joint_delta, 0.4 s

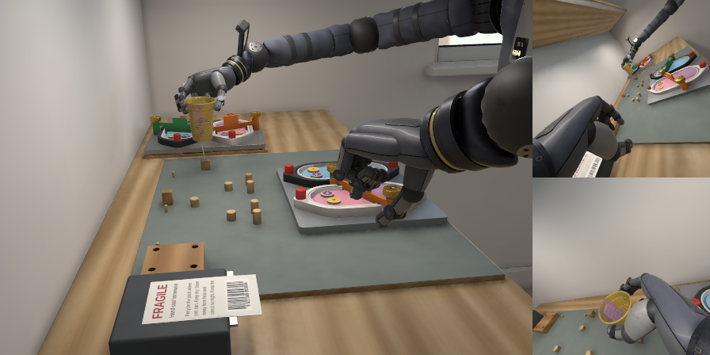R joints 72 47 -78 68 129 -26 15, 723 -209 151, 13 86 -49, 99 -13 2, 54, tips 15 12 125, 23 81 126, 6 80 125, -10 43 56, -22 41 51. L joints 33 72 -26 87 128 -66 -67, 523 367 146, 19 -36 -91, -42 81 -41, 17, tips 15 -24 124, 15 -69 125, 6 -43 74, -10 -40 66, -21 -39 60. Torso joints 637. Base. Camera 683 869 360, -8 -94 -33, -99 10 -3

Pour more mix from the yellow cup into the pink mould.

R681496160541525750713485t500511499i500495500m501494499r500500500l500500500 L499500500500500501499499t500500500i500500500m500500500r500500500l501500500 B500500500
